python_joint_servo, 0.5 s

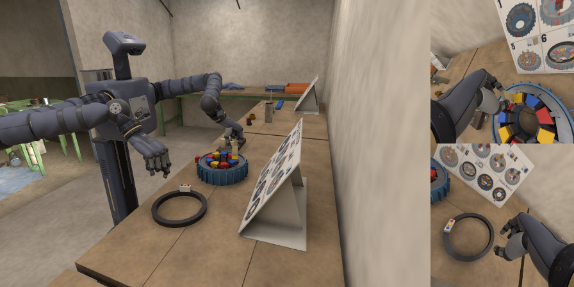R joints 119 88 -112 129 70 -68 45, 450 -350 167, 0 0 -100, 100 0 0, 18, tips 15 23 124, 15 70 126, 7 44 74, -10 41 66, -21 39 59. L joints 101 10 -104 88 68 -94 117, 579 29 129, 0 0 -100, -78 -63 0, 10, tips 15 -30 124, 15 -65 125, 7 -45 63, -10 -42 56, -22 -42 51. Torso joints 624. Base. Camera 861 -870 505, -36 86 -36, 93 37 -4
right.servo_j([2.078, 1.534, -1.948, 2.257, 1.219, -1.182, 0.791])
right.gripper.move(0.018)
right.move_thumb(0.015, 0.023, 0.124)
right.move_index(0.015, 0.070, 0.126)
right.move_middle(0.007, 0.044, 0.074)
right.move_ring(-0.010, 0.041, 0.066)
right.move_little(-0.021, 0.039, 0.059)
left.servo_j([1.768, 0.179, -1.824, 1.542, 1.193, -1.649, 2.041])
left.gripper.move(0.010)
left.move_thumb(0.015, -0.030, 0.124)
left.move_index(0.015, -0.065, 0.125)
left.move_middle(0.007, -0.045, 0.063)
left.move_ring(-0.010, -0.042, 0.056)
left.move_little(-0.022, -0.042, 0.051)
torso.move(0.624)
base.move(0.000, 0.000, 0.000)

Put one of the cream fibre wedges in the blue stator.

right.move_thumb(0.015, 0.024, 0.125)
right.move_index(0.015, 0.069, 0.126)
right.move_middle(0.006, 0.044, 0.074)
right.move_ring(-0.010, 0.041, 0.065)
right.move_little(-0.022, 0.039, 0.059)
left.servo_j([1.757, 0.177, -1.829, 1.541, 1.184, -1.643, 2.047])
left.gripper.move(0.000)
left.move_thumb(0.016, -0.043, 0.120)
left.move_index(0.017, -0.050, 0.121)
left.move_ring(-0.010, -0.043, 0.056)
left.move_little(-0.021, -0.041, 0.051)
